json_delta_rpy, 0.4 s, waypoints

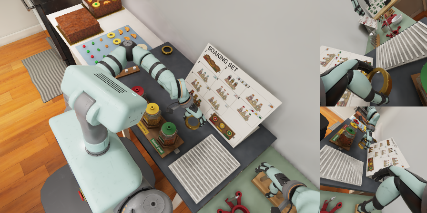R 442 -371 1053, 0 0 -100, 51 86 0, 67, tips 13 0 104, 20 79 106, 6 79 106. L 455 -24 943, 1 0 -100, -51 86 0, 63, tips 13 -3 105, 20 -79 106, 5 -78 105. Base. Camera 65 -275 1745, 33 42 -84, 81 -59 2

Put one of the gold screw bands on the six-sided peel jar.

{"right": {"position": {"x": 0.2, "y": -0.3, "z": -0.1}, "rotation": {"roll": -0.1, "pitch": 0.0, "yaw": 0.0}, "thumb": {"thumb_x": 0.1, "thumb_y": 0.0, "thumb_z": 0.0}, "index": {"index_x": 0.0, "index_y": 0.2, "index_z": 0.0}, "middle": {"middle_x": 0.0, "middle_y": 0.7, "middle_z": -0.2}}, "left": {"position": {"x": -43.4, "y": 9.1, "z": 60.7}, "rotation": {"roll": 0.0, "pitch": 0.4, "yaw": 25.7}, "grip": 0.60, "thumb": {"thumb_x": 0.7, "thumb_y": -21.9, "thumb_z": -1.4}, "index": {"index_x": -0.9, "index_y": 11.3, "index_z": 0.8}, "middle": {"middle_x": 0.2, "middle_y": 12.3, "middle_z": -1.0}}, "base": {"forward": 0.0, "left": -0.1, "turn_left": 0.0}}
